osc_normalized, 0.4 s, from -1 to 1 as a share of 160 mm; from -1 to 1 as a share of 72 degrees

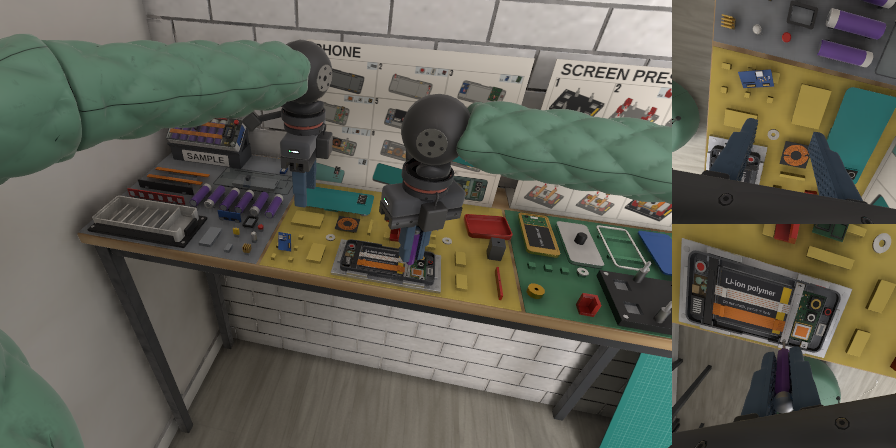R 675 346 70, 0 0 -100, 50 -86 0, 13. L 757 549 97, 0 0 -100, 100 3 0, 51. Camera 190 362 488, 77 17 -62, 24 -97 3

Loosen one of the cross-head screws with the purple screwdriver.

[-0.004, 0.007, 0.000, 0.001, 0.004, 0.640, 0.99, 0.000, 0.000, 0.000, 0.000, 0.000, 0.000, 0.07]
